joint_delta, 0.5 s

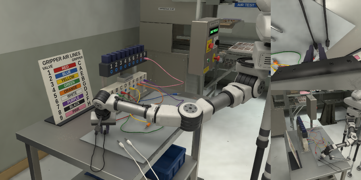R joints -58 78 77 62 -96 -84 64, 859 214 29, 19 -39 -90, 92 40 2, 17. Torso joints 689. Base. Camera 347 1189 652, 32 -88 -35, -94 -34 0

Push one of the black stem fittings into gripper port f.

R500494501499504504504483 B500500500
